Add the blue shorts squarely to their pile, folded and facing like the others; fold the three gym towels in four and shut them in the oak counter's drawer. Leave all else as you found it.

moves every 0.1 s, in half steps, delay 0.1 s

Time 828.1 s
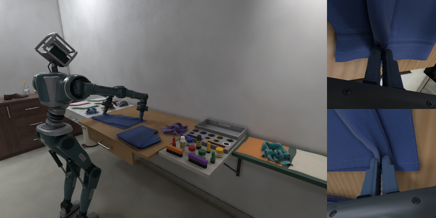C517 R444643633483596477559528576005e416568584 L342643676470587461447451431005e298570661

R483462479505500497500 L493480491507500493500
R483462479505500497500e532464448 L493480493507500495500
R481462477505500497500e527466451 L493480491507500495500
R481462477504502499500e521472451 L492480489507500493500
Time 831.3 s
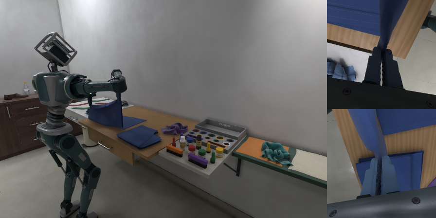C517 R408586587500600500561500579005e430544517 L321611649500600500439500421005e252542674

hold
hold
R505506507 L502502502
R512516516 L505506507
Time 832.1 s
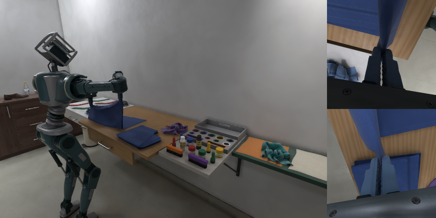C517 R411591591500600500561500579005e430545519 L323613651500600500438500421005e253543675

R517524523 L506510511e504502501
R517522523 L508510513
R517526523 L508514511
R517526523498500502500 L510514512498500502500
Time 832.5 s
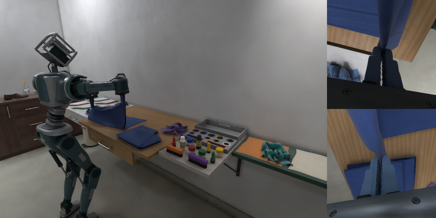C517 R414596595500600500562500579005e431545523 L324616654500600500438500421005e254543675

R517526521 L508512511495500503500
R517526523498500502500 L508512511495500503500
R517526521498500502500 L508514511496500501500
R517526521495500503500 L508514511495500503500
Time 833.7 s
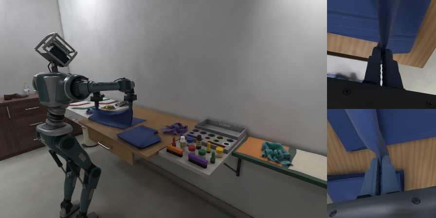C517 R426614610494600493561509579005e433548540 L331625662493599490439488422005e263550675

R519530523495500503500 L512516516495500503500
R519530523 L512518516495500503500
R514520516 L508512511
R505508507500500500500 L503504505
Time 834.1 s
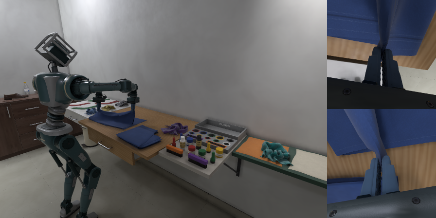C517 R429619615492599490561513578005e432551547 L333629665490599487439484422005e267553674

hold
hold
hold
hold
hold
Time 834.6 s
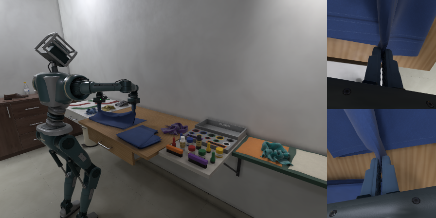C517 R430621616492599490561513578005e432551549 L334630666490599487439483422005e267553674

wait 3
R507508509498500502500e500496516 L503504507497500504500
R514518516 L508510511495500505500
R517522521 L510514514493500505500
R515522520498500500500 L510512514493500505500
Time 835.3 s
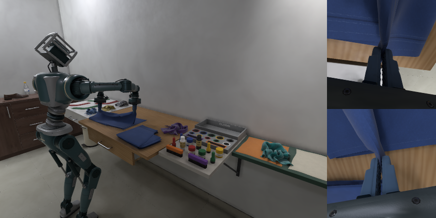C517 R432624618491599489561515578005e432551551 L335631667487598484440480423005e270554674

R513520520498500502500 L510510514493500505500
R515520520 L510512514495500505500
R517520519 L508512513495502505500
R515520518498500500500 L508512513495502503500
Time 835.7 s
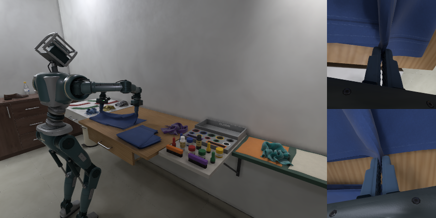C517 R436628623490599488561516578005e431554558 L337634670483596479441474424005e274557673

R515520520 L510512514493500503500
R515520520498500502500 L510512514493500505500
R515520520 L510512514495500505500
R515520520498500502500 L510510514495500505500
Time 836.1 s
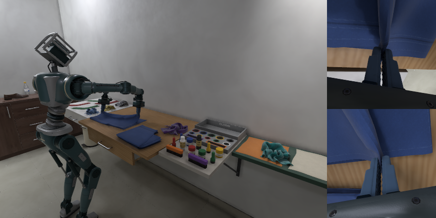C517 R439632626489598486561518577005e428557564 L339636672481595475441469425005e280560671

R515520518 L508510513495500505500
R515520518 L508512513493500505500
R517520519498500500500 L510512514493500505500
R515520520 L510510514495500505500
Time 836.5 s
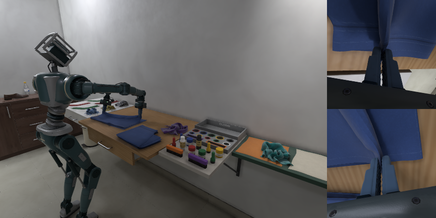C517 R442637631488598485561519577005e425560571 L342639676477593470443462427005e286563669

R515520520498500502500 L510512514495502505500
R515520518 L508510513495502503500
R510512512 L505506507497500504500
hold
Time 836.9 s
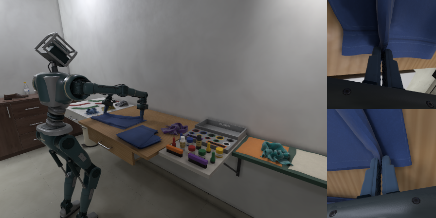C517 R445641635487598483560521577005e419565581 L344641678474591467444458429005e294567664

L500500500
hold
R500502500500500500510 L500500500498500500510
R500502500500500500508 L500502500498500500508
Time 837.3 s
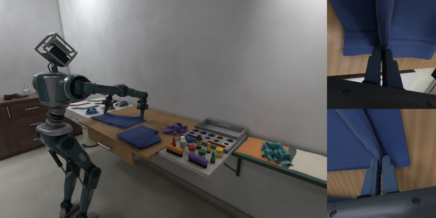C517 R446641635487598484560521577005e418565582 L344641678473590467444457429005e295567663

R500502500500500500515 L500502500500500498515
R500502502 L500502500
hold
L500502500
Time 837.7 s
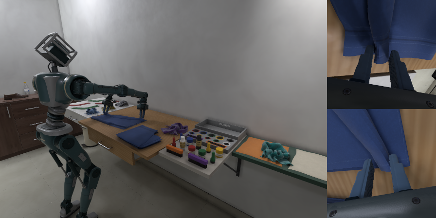C517 R446642635487598484560521577025e418566582 L344642678474591467444458429025e295568663

hold
hold
hold
R503498505502500498500 L503498505505500497500
R509496509507500495500 L509496509509500493500
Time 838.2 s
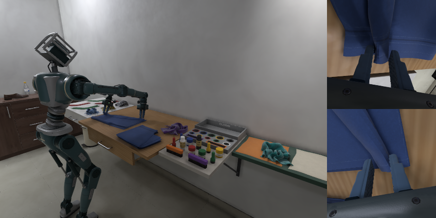C517 R446642636487598484560521577025e418566582 L344642678474591467444458429025e295568663

R514490516507500493500 L512490518511500492500
R517486521507500493500 L517486523512500490500
R519482525509500493500 L519482525512500490500
R519478525509500493500 L519478525512500490500
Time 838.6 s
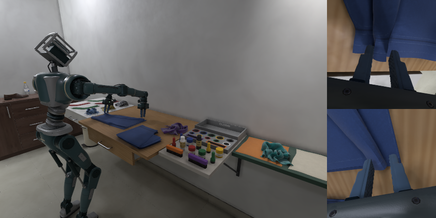C517 R448640639492599488561514578025e418564582 L346640682480594474442467426025e293565665

R515476520509500495500 L517476521512500490500
R512474516509500495500 L514476516511500492500
R509472509507500495500 L510472512514500490500
R505468505505500495500 L507466507514500490500
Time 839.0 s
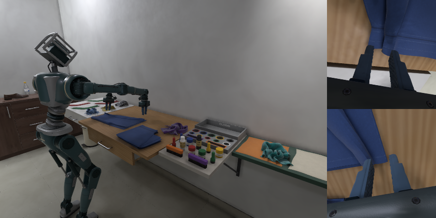C517 R452635643496600495561507579025e418562583 L350635686487597482440478424025e291561667

R502460502 L505460507514500488500
R500454500502500498500 L505456507514500488500
R500450500505500497500 L503450505514500490500e472458514
R502450500 L503448505514500490500e470458510
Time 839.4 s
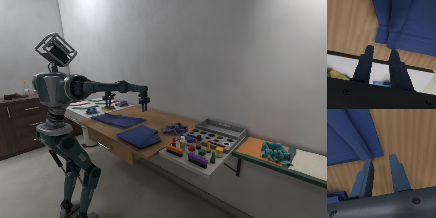C517 R452627644498600498562503579025e421557579 L351627688495600493438491422025e284554670

R502466500502500498500 L502466502509500493500e481472505
hold
hold
R500500500
